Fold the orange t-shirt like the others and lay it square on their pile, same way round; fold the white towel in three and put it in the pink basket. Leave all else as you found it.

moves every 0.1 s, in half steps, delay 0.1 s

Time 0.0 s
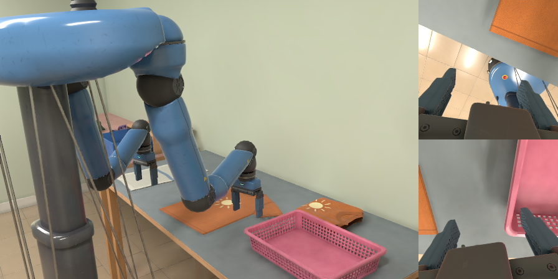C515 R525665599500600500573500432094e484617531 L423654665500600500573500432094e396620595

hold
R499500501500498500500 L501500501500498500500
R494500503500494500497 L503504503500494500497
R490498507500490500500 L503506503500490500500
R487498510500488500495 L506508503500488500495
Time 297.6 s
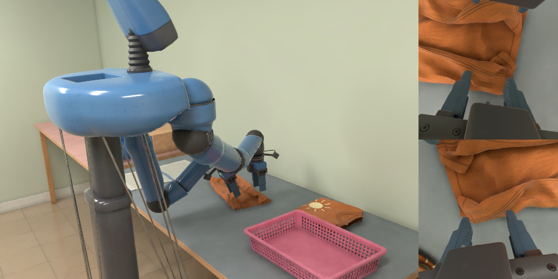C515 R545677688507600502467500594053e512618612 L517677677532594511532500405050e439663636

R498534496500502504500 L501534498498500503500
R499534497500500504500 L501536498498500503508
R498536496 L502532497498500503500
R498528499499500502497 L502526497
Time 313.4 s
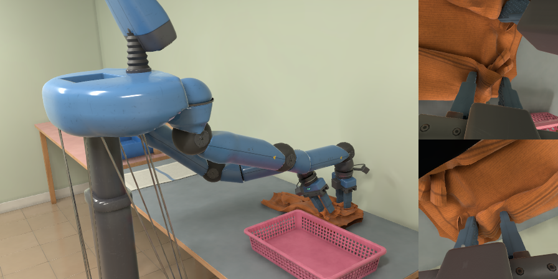C515 R623678635506599515467488594046e554608583 L602676616546588486554460426045e496630626

R512512484499500502504 L507512493501500503504
R511512486 L508508491
R509510489500500500503 L508508491
R506506490 L507504493497500501500
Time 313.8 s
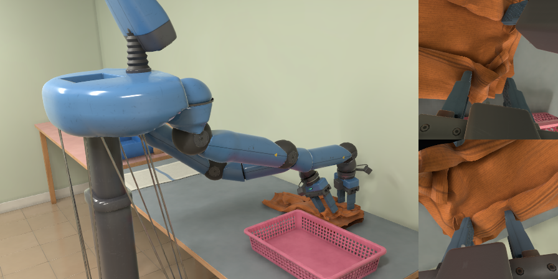C515 R625678633506599514467488594051e555606583 L603676615545588487555461426049e498628626

R504500493500500500497 L503498495
R502488497 L496484500
R502472501502500501495 L490470505
R501460503 L485462509
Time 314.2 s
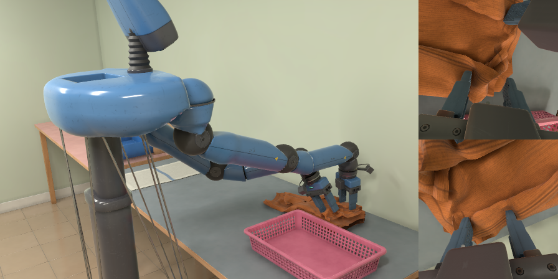C515 R626675632506599515467488594047e555609582 L603672614544589486555461426049e497629625

R498458503500500500497 L478464513500500500496
R497466505502500497500 L476470516503500499500
R498474508503498495500 L476478520504500498492
R494480513506498494500 L472484527505498499500
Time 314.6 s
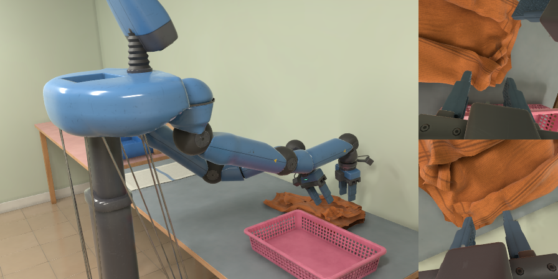C515 R625669633507598516467487594044e554611582 L598666617545588487554461426049e495632626

R491480518506498494496 L467484534504498500490
R487482520506498494500 L461486537504498500500
R485484524506498494496 L455488543505498499497
R483486527506498494500 L450492547505500499500
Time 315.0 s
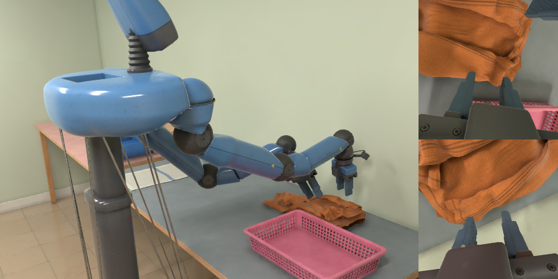C515 R623664638512597521464484592036e550617582 L589663626546588491555464425036e488639630

R485490528504498493500 L451494545505500499500
R491494518503498495500 L468498530
R496498507
hold
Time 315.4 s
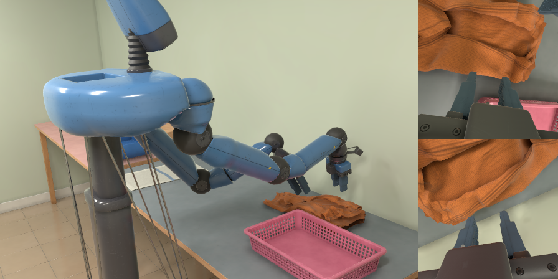C515 R621662642515596523463484591036e548619583 L582662633547588493555465424036e483644632

hold
hold
hold
R490498489501502503497 L501502505500500500497
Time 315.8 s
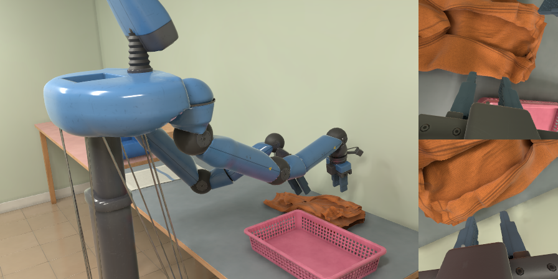C515 R621663642515596523463483591036e548619583 L583662632546588494555465424036e483644632

R479500478500504507500 L503506511497500501500
R468504464501504510500 L505510515493500500500
R459504456502506513500 L507516519491502499500
R454508453501508514483 L507520519491502499500
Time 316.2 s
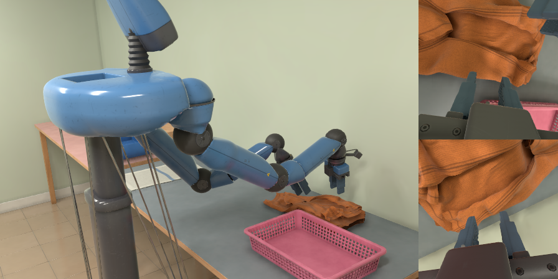C515 R616663636510597524466481592033e546624580 L584664635546588490555463425033e483643633

R454510453500508516480 L507522519491502499479
R454514456500508516500 L505522515491502499500
R458520461500510516500 L504524512491502499492
R463532468498510518500 L505526508491502499500
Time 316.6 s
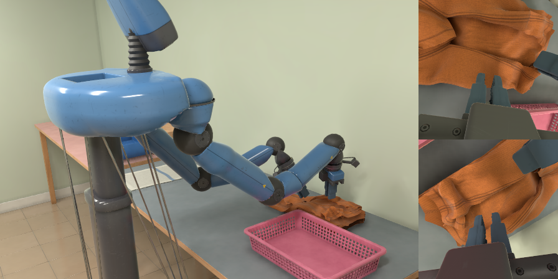C515 R606666626501597524475477594013e541634574 L585669639546587484554458427010e483643637

R468542476498508518500 L506528506493502500500
R479544485 L507528504495502501500
R488542493500502504503 L506526501496500500500
R494532499499502502503 L503520499496500500500
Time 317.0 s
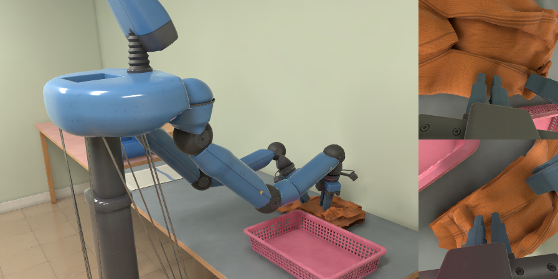C515 R600676621492597523482476595013e538639569 L587676640546586478553454429010e483643639

R498522499500500500503 L501514498
R500510500500500500496
L500504500
R499504502500500500497
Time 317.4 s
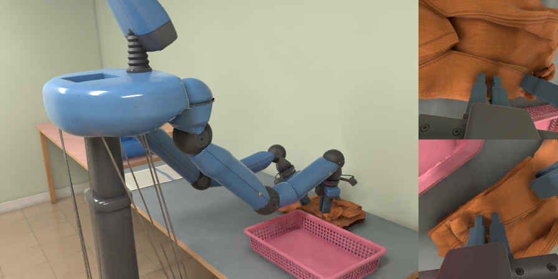C515 R600678621493597523483476596011e537640569 L587677640546586477553453429010e483643639

R499504502500500500495
R499502502500500500505
hold
hold
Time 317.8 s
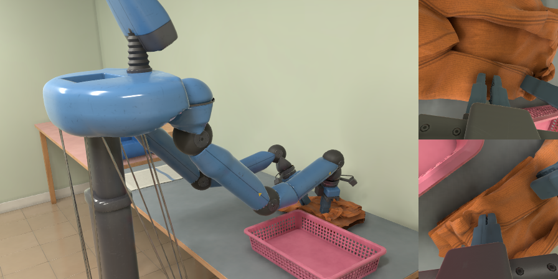C515 R599678621493597523482476595010e537640569 L587677640546586477553453429010e483643639

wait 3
L500506500
L500510500
L500512500
R502500501 L502500501
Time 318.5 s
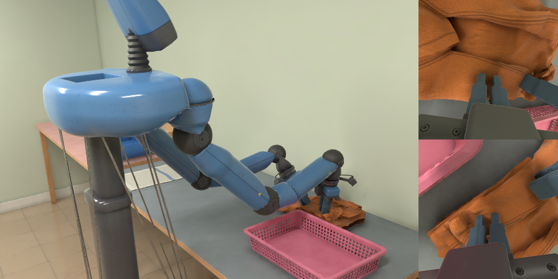C515 R599678621493597523482476595010e537640569 L587677640546586477553453429010e483643639

L501500498
hold
L500502500
hold
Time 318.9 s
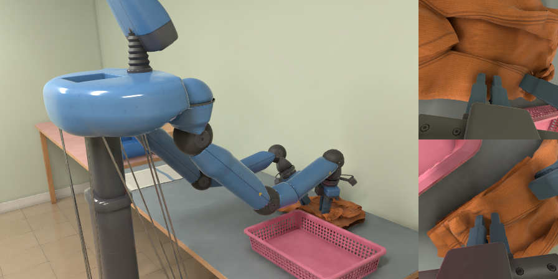C515 R599678622493597523483476596010e537640569 L587677640546586477553453429010e483643639

hold
R501502498
R502502497
R506502494
R510504492
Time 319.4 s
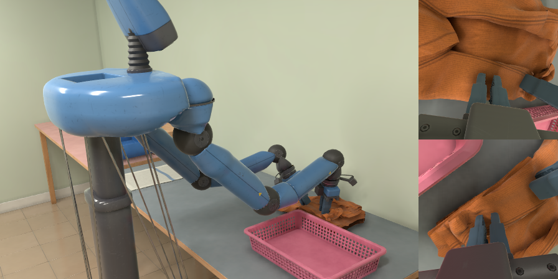C515 R600678621493597523482476596010e537640569 L587677640546586477553453429010e483643639

R512504488 L500502500
R514504485
R517506480
R519506477
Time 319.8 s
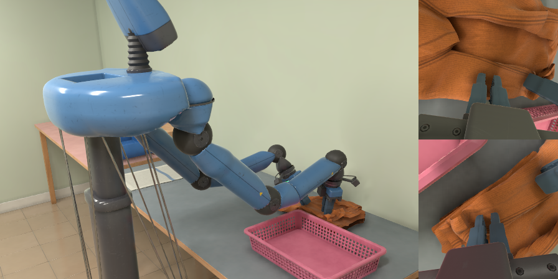C515 R602678619493597523482476595010e539639568 L587677640546586477553453429010e483643639

R520506475500500500500
R521508473
R525508471
R525510471
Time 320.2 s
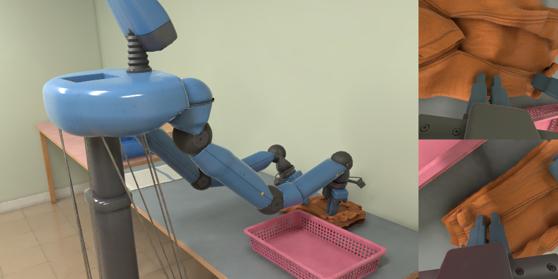C515 R606678614493597524482475595010e541638565 L587677640546586477553453429010e483643639

R523510470
R523510470498500499500
R524510468
R525506471
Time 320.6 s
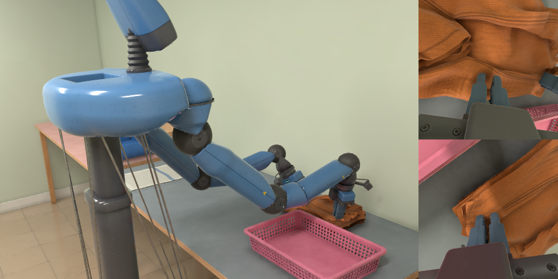C515 R611678609493597524482475595010e544637563 L586677640546586477553453429010e483643639

R524502477
R519490484
R515480491499500497504
R512470500501498494500
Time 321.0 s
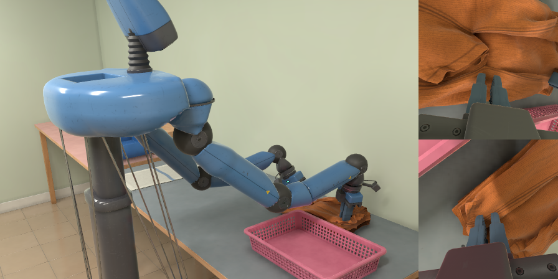C515 R615677604493597523482476595010e546635562 L587678640546586477553453429010e483643639

R510466511502498492507
R511466516502498492500
R515470518502498492509
R515474518501498494500
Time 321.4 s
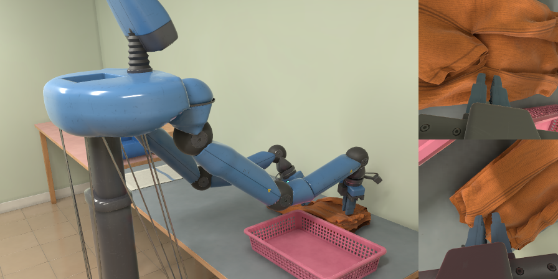C515 R618670606498597525479475595019e547633563 L587677640546586477553453429010e483643639

R511476516502498497500
R508480514502500497500
R505486510
R504492505501500498500
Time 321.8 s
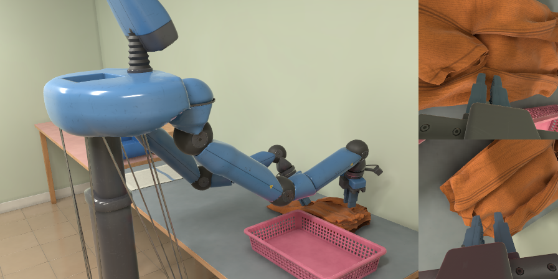C515 R620665610501597526478475594019e549630565 L587677640546586477553453429010e483643639

hold
hold
hold
R502500497500504500503 L498496499
R507500493497508501506 L498490499
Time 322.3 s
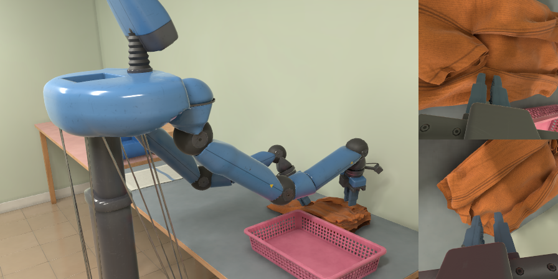C515 R621665610501596526478475594019e549630565 L587677640546586477553453429010e483643639

R512500488497514501500 L498486499503500499500
R516500486497520501511 L497482501
R519500484496524502500 L496478500503500499500
R522500483495528504506 L495476501503500499503
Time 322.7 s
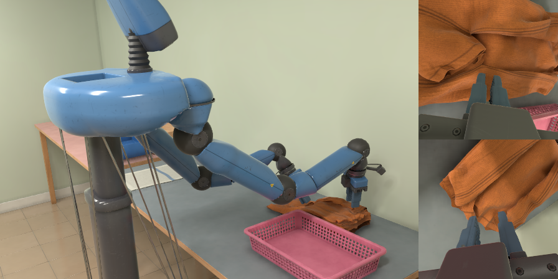C515 R624665608503597524490476597030e550629565 L586674640546586478553454429010e483643639

R523504481495532504500 L492478502504500500500
R522506479495534504506 L491482504504498500505
R521504480495536504500 L491488504506498501500
R520506482496536502506 L491492506509500501507
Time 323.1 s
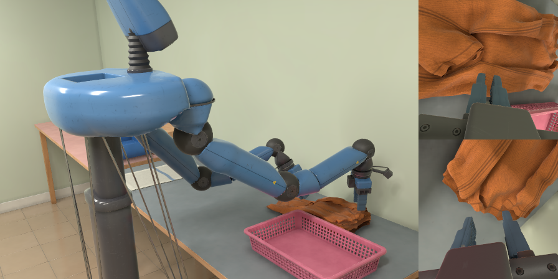C515 R629666603505598520515480597042e553626564 L585670640546587482553456428014e483643638

R519508484496534502500 L488496509509500501500
R518508485495534504504 L483496513511498502500
R515510488493534503500 L482496515511498502500
R513514489493532503503 L481496516511500502503
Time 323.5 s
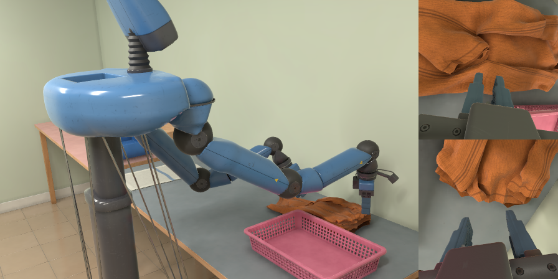C515 R633668600507599514541484590052e555623564 L582669643546588489554462425017e481645637

R513520489493532503500 L476498520511500502500
R512526488494532506504 L475496522511498502500
R510532492494532506500 L472498523511498502500
R509534494493530503500 L471498524511500502504
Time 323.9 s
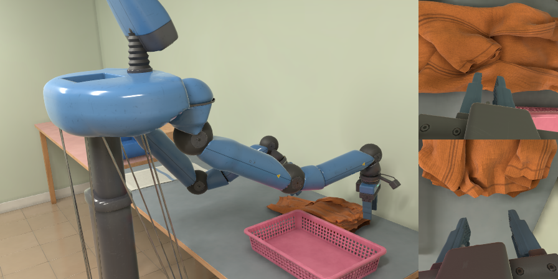C515 R636673598506599508562490578059e558618565 L577668647544589496555469423020e477647637

R504538498496524502500 L470498526509500501500
R500540500499518502500 L471498524509498501500
R500538500500512500500 L475500522509498501500
R500534500500506500500 L480500518506500501500
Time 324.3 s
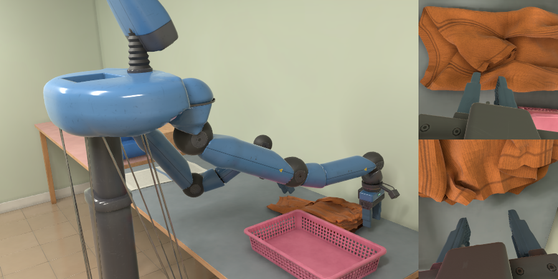C515 R637682597505600505574493566059e559615566 L570668652544590503556475421024e473650637

R499530502500504500500 L483500516504500500500
R499522502 L488500512504500500500
R499510502 L494500506
hold
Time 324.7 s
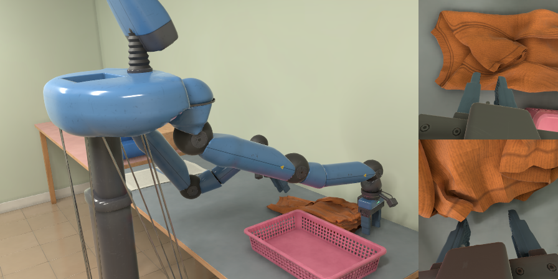C515 R636688597505600504576493564059e560612567 L567668655543590506556478420024e472651638

hold
hold
R499500502500502500500
R497500505
R494498506
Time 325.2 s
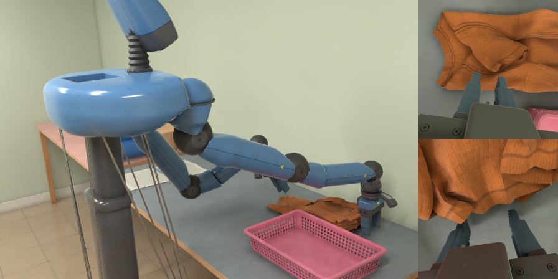C515 R636688598505600504577493564059e560612567 L567668655543590506556478420024e472651638

R493498507
R492500509
R490500508
R490500508
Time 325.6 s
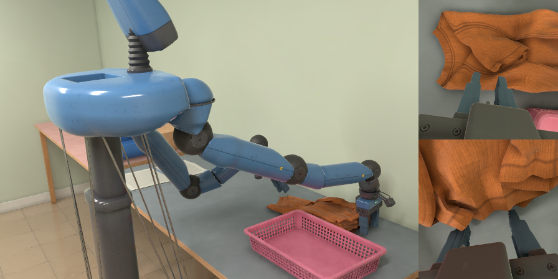C515 R635688599505600504577493564059e558615568 L567668655543590506556478420024e472651638

R492500509
R492500509
R492500509
R492500509
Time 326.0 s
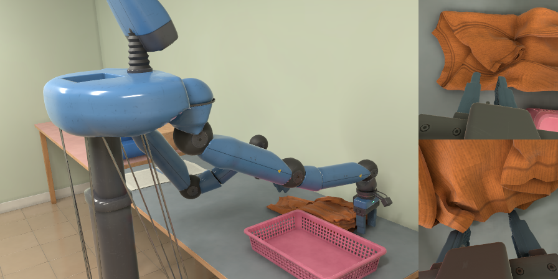C515 R633688601505600504577493564059e557617568 L567668655543590506556478420024e472651638

R492500509
R492498509
R492498509
R492500509
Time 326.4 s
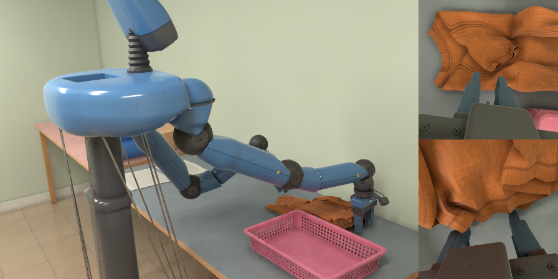C515 R632688603505600504577493564059e556619569 L567668655543590506556478420024e472651638

R492500509
R492500509
R492500509
R493500507
